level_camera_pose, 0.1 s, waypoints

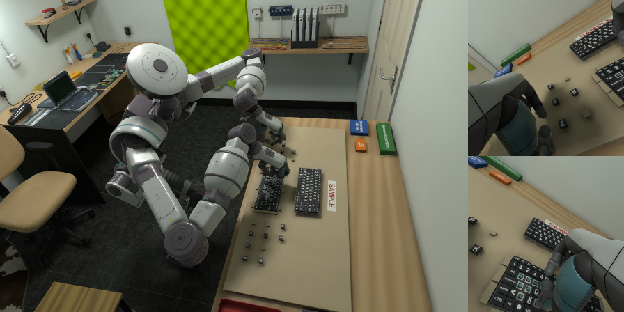R 68 923 912, 0 100 0, 94 0 -33, 0, tips 24 43 134, 27 72 136, 9 55 79. L 78 922 1139, -1 100 -1, -99 -1 15, 5, tips 24 -40 133, 26 -77 136, 9 -54 93. Camera 964, -7 65 76, 99 11 0
R517731478500600500594500467000t500500500i500500500m500500500 L519731535499600499401499515005t500500500i500500500m500500500

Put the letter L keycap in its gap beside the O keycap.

R517735480500600500594500467000t501505498i501495498m500499501 L520734540499600499401499515006m500500499
